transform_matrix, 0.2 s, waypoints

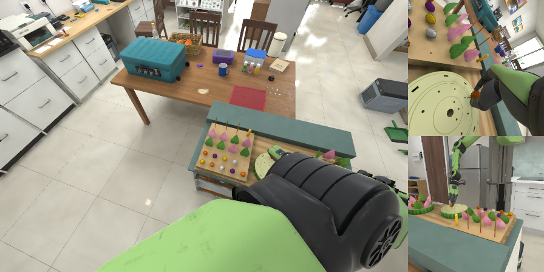R 231 -551 102, -1 -31 -95, 100 -4 0, 9, tips 15 33 124, 15 71 125, 6 45 63, -10 43 56. Base. Head -28 58. Camera 111 -33 896, 47 -25 -85, -47 -88 0
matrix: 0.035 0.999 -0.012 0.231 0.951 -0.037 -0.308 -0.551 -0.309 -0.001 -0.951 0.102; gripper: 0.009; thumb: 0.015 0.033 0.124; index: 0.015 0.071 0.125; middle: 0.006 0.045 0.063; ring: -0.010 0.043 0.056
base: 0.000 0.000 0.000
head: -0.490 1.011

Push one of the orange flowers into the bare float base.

matrix: 0.037 0.999 -0.013 0.232 0.951 -0.039 -0.307 -0.552 -0.308 -0.001 -0.952 0.102; gripper: 0.000; thumb: 0.016 0.044 0.121; index: 0.016 0.059 0.123
